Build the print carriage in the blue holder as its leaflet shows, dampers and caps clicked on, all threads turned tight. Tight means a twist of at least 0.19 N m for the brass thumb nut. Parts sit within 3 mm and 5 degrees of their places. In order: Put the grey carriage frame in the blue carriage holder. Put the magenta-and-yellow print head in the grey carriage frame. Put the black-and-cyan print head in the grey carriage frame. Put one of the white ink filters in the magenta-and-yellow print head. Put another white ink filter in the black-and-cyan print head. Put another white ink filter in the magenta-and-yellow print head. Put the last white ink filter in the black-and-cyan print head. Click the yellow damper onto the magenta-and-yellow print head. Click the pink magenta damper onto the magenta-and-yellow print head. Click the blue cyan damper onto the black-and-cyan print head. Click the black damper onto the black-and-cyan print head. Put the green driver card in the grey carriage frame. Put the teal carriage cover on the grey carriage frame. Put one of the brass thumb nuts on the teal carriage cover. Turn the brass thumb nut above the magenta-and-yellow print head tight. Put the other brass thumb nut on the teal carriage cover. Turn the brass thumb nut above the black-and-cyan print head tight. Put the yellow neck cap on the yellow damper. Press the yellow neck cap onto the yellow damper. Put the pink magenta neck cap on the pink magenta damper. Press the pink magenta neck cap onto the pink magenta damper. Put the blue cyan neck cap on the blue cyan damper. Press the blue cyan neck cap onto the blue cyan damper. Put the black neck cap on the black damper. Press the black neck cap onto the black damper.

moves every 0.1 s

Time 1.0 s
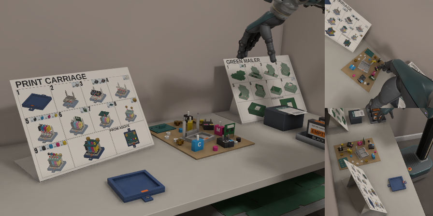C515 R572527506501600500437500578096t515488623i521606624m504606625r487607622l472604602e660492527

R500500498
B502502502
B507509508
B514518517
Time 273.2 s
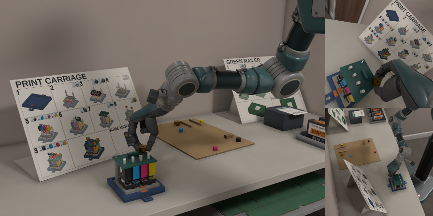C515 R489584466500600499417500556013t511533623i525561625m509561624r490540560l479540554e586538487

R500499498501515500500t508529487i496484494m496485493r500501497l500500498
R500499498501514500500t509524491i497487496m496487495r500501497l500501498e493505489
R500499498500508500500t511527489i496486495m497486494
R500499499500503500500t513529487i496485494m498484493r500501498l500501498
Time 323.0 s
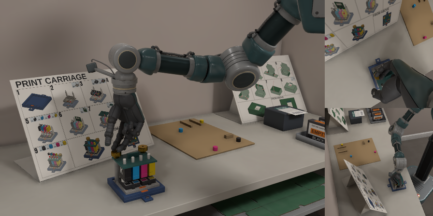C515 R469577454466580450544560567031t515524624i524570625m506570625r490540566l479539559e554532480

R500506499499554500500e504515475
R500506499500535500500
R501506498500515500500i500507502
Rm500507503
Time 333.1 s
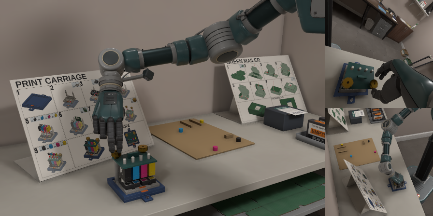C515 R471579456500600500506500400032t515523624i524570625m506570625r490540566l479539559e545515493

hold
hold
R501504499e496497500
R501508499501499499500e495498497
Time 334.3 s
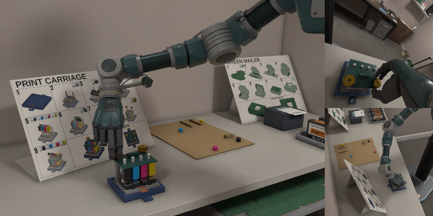C515 R471584456500600500508500400032t515523624i524570625m506570625r490540566l479539559e543516491

Rt500502500i500498500m500497500
Rt500507500i500492500m500492500
Rt500503500i500497500m500497500
Rt501511498i499495499m500495498r500500499l500500499
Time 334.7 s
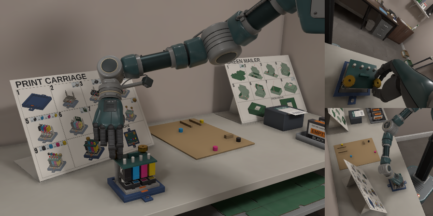C515 R471584456500600500508500400022t515528624i524565625m506565625r490540566l479539559e543516491

Rt502524491i498489496m500489495r500500497l500500497
Rt504537483i497482493m499483492
Rt504536482i498482493m499483492r500500497
Rm499483492r500500497l501501498
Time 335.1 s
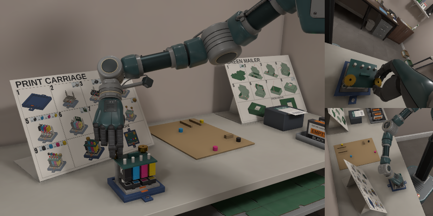C515 R471584457500600500507500400015t516533623i523562624m505563624r490540563l478539557e543516491

Rm500483492l501501498
Rt503535483r500500497l501501498
R500499498500502500500r500501497l500500498
R500499498500508500500
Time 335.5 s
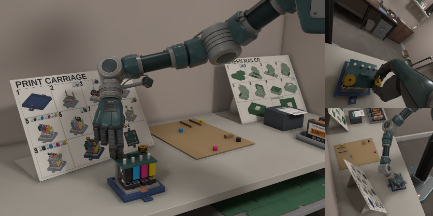C515 R471584457500600500506500400014t516533623i525561624m506562624r490540560l479540554e544516491

R501499498500515500500r500501497l500500498
R501499498500519500500
R501499499500520500500
R500499499500520501500t506535482i496485494m498481491r500501499l500501499
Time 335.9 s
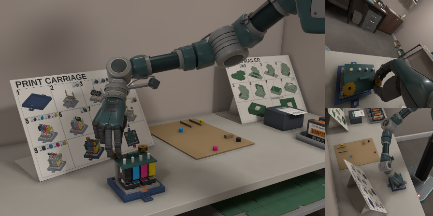C515 R471584456501600500482500402014t513533623i525560624m507564624r490541557l478540552e550518495

R499499499500520501500
R499499499500520500500
R500499499500520500500t510534483i497484494r499502499
R500499499501519500500
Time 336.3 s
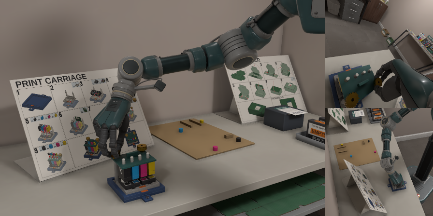C515 R471584456500600499454500411012t511534622i523561624m503562624r490542556l478541551e557520498

R500499499501519500500e512500507
R499499499500520501500
R500499499500520501500
R500499499500520500500t511533483i497483493
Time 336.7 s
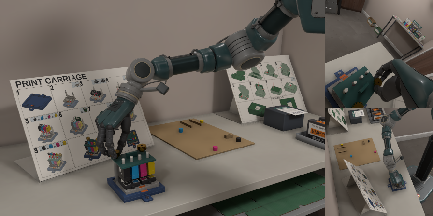C515 R471584456500600499431500427012t511534622i524561624m503562624r489543556l478542551e563521500

R500499499501520500500
R500499499501520500500
R499499499500519500500
R499499499500513500500
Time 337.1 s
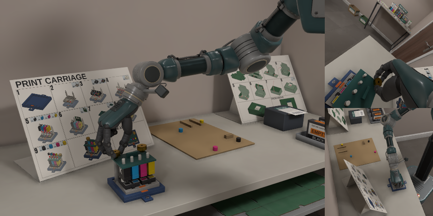C515 R471584456500600499414500449011t511535622i525560624m503562624r489543556l478542551e567524500

hold
Rt512533483i496483492
hold
Rt510526489i497487495m502485493
Rt504509497i498496499m501495498
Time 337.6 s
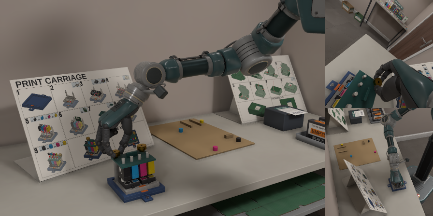C515 R471584456500600500412500453012t511534622i525560624m503562624r489543556l478542551e567524499

Rt500499500i500501500m500501500
Ri500502500m499501500
Rt501500500i500502500m499502500
Rt501500499i500502500m499503500
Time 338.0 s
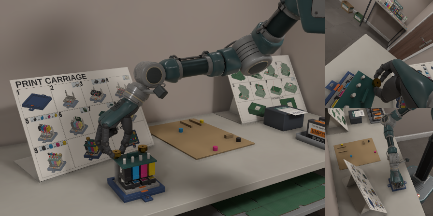C515 R471584456500600500411500453018t511530623i525562624m503563624r489543556l478542551e567524499

Rt501496499i500506500m500506500r500499501l500499501
Rt502494500i499508500m502505500l500499504
Rt503494501i499505501m503503501r500498506l500499503
Rt503497502i499502501m503501501r500499504l501499505
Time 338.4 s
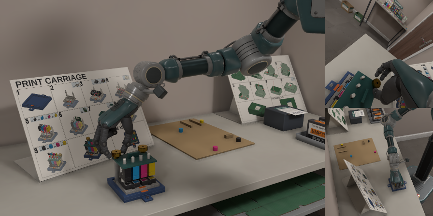C515 R471584456500600500412500453030t513524623i525570625m504569624r490542558l478540554e567524499

R502500499500499500500m502501501r500498507l501499504
R501500499500493500500r500499505l501499504
R501500499500486500500
R500499499500483500500r500500502
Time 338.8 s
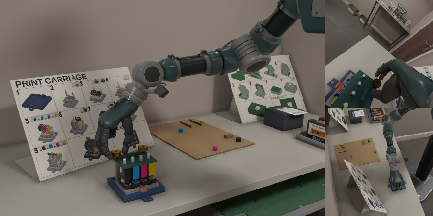C515 R471584456500600500417500445031t515523625i524570625m506570625r490540565l478539559e566523500

R500499499500483500500
R500499498500483500500
R501500498500483500500
R501499499500483500500
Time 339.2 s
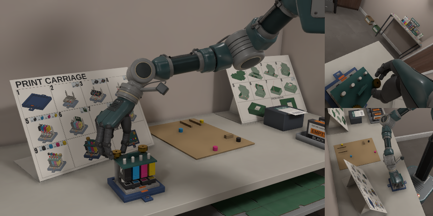C515 R471584456500600500433500426031t515523625i524570625m506570625r490540566l478539559e562520500

R501499499500483500500
R501500499500483500500
R500500499500484500500
R500499499500490500500
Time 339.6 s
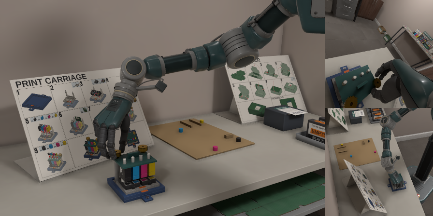C515 R471584457500600500453500412031t515523625i524570625m506570625r490540566l478539559e557519499

hold
hold
hold
Rt500506500i500494500m500494500
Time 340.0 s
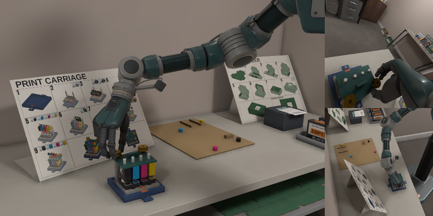C515 R471584456500600499456499410031t515523625i524570625m506570625r490540566l478539559e556519498

Ri500490500m500490500
Rt500506500i500495500m500495500
Rt500505500i499495500m500495500
Rt501508498i499496499m500497499
Rt502523492i498488496m499489495r500501498l501500498
